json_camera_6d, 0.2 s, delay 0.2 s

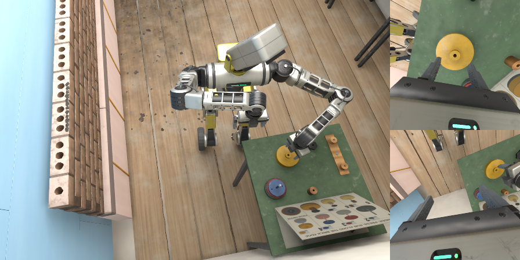R 232 -21 1132, 3 38 92, 100 -7 -1, 110. L 499 110 1342, 4 38 92, 42 83 -36, 64. Base. Camera 1401, -3 -38 -92
{"right": {"position": [0.232, -0.021, 1.132], "rotation": [-0.059, -0.921, 0.385, 0.998, -0.067, -0.008], "gripper": 0.110}, "left": {"position": [0.499, 0.110, 1.342], "rotation": [0.907, -0.401, 0.131, 0.420, 0.832, -0.362], "gripper": 0.064}, "base": [0.000, 0.000, 0.000]}

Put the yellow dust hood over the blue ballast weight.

{"right": {"position": [0.232, -0.021, 1.132], "rotation": [-0.059, -0.921, 0.385, 0.998, -0.067, -0.008], "gripper": 0.110}, "left": {"position": [0.500, 0.125, 1.378], "rotation": [0.906, -0.401, 0.132, 0.421, 0.832, -0.361], "gripper": 0.064}, "base": [0.000, 0.000, 0.000]}
